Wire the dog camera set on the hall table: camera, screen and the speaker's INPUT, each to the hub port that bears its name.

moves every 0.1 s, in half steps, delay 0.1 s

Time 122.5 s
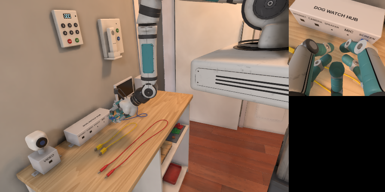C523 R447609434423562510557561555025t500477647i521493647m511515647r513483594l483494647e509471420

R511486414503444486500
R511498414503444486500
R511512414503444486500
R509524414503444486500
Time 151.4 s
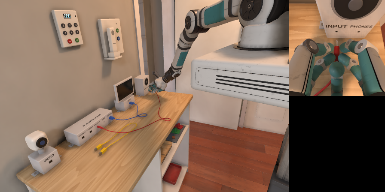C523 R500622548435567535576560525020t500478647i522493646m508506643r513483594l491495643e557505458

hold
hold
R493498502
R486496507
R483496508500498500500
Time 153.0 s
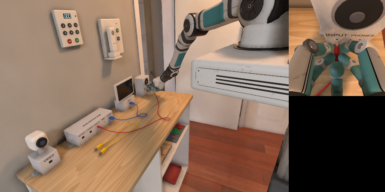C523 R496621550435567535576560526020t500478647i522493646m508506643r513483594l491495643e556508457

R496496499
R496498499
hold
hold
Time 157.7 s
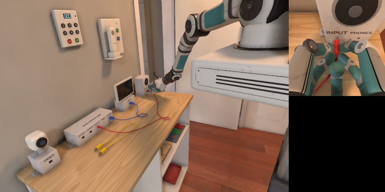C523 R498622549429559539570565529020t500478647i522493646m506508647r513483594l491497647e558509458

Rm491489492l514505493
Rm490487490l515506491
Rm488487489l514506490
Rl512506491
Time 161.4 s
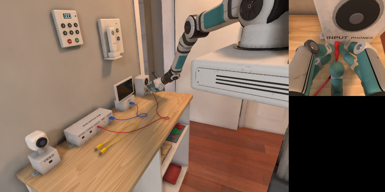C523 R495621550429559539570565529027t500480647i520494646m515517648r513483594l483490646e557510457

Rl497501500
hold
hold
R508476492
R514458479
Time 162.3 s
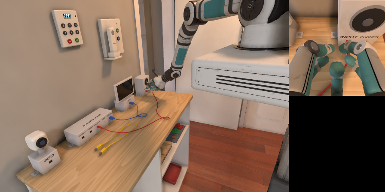C523 R495614539429559539570565529028t500480647i520494646m514519647r513483594l477492646e555494457

R450490386
R443494391
R438498402
R439500416
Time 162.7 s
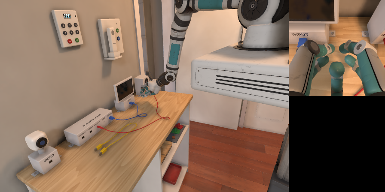C523 R484613514430559540570565529028t500480647i520494646m514519647r513483594l477492646e544482452

R450502436
R462504455
R474514479
R486524499
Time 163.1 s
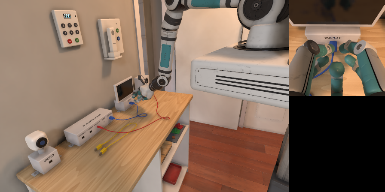C523 R472613499430559539571565529028t500480647i520494646m514519647r513483594l477492646e533480446

R490526506
R490524506
R495514503
R500504500
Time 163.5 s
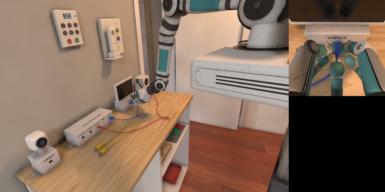C523 R469619500429559539570565529028t500480647i520494646m514519647r513483594l477492646e531486446

R502500500
hold
hold
hold
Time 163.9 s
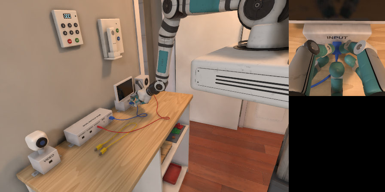C523 R468620500429559539570565529028t500480647i520494646m514519647r513483594l477492646e531487446

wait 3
R502498500
hold
hold
R502498499
R502500499
R502504499
R503506497500500502500
R503504497
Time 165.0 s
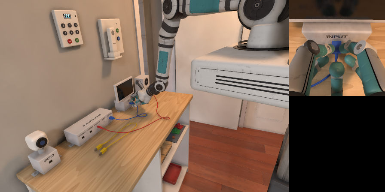C523 R469621500429559539570565529028t500480647i520494646m514519647r513483594l477492646e531488447

hold
hold
Rm494492499l509503500
Rm494492500
Rm494492500l510503500
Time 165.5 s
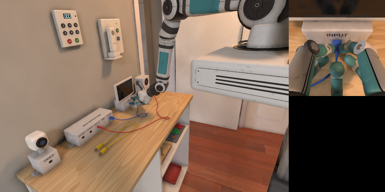C523 R469622500429559539570566529026t500480647i520494646m512517647r513483594l480493647e531489447

Rm494492499l510503500
Rm494492498l510503499
Rl508503498
hold
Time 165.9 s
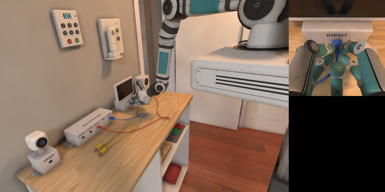C523 R469622500429559539570566529019t500480647i520494646m507509647r513483594l489496647e531489447

Rm495495497l506503497
Rm493493495l509504495
Rm492491493l512505493
Rm490489491l514507490
Rm489488489l516508488
R500498500m488488488l517508487
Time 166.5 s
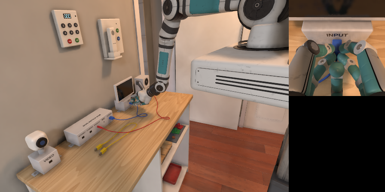C523 R469622500429559539570566528017t500480647i520494646m506506647r513483594l492497647e531489447

R498498501
R493496502
R490496506m496498499l503503499
R485496509m494497498l504503498
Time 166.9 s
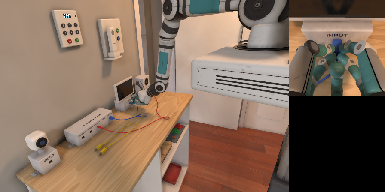C523 R469622500429559539570566528017t500480647i520494646m506506646r513483594l493497646e531489447

R483496510m493494497l506503497
R478498513502500500500m493491496l510502495
R476498514m494487494l513500493
R473498516m496483492l518498491
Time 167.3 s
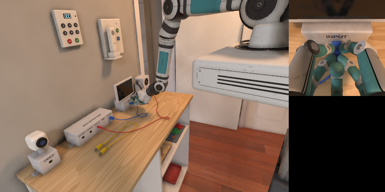C523 R468621500430559539571565528018t500480647i520494646m503510647r513483594l489500647e531489446

R471498515
hold
R479498511
R485498509
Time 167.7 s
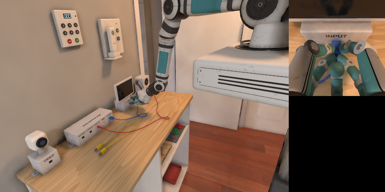C523 R469621500430560539571565527018t500480647i520494646m503508647r513483594l490499647e531489446

R491498504
R496496501
R496494501
Rm498499498l503503498
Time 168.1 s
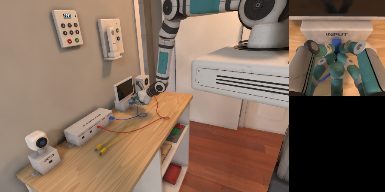C523 R469622500430560539571565528016t500480647i520494646m505505647r513483594l492495647e531489447

Rm497501497l504506496
Rm497504498l506509494
Rm496501497l509509492
Rm495496495l512507491
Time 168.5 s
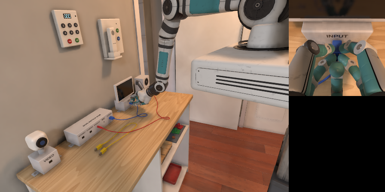C523 R468621500429559539570565529019t500480647i520494646m505509646r513483594l491499646e531488447

Rt500506500i494502500m503506499l496501498
Rm505509500l490498501
Rm506508500l490497501
Rm508509501l491496500
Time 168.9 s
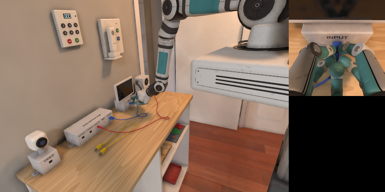C523 R468621501429559539570565529020t500485647i516495647m507515645r513483594l486500645e531489447

Rm505503501l492495501
Rm502500501l496496501
hold
hold
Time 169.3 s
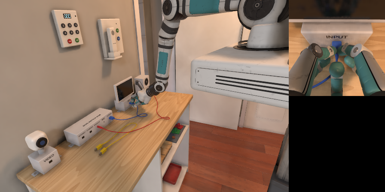C523 R468621501429559539570565529023t500486647i514496646m513519646r513483594l478494646e531489447

Rl501500500
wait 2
R510476492
R515456481500496498500
R502454451502480492500
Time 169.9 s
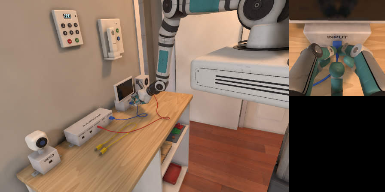C523 R469618499429559539570565529023t500486647i514496646m512518646r513483594l479494647e531487446

R484462418504462484500l500499500
R472462398505452479500
R468462391505448479500m501500500
R469462387503446478500
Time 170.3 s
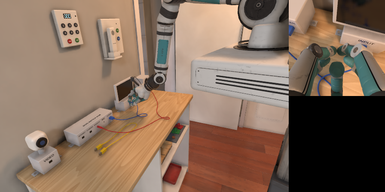C523 R465610481428567521566555551023t500486647i514496646m512518646r513483594l479493647e530473442

R469466385504446476500
R467476384506444477500
R468488383506444477500
R468504383504444476500
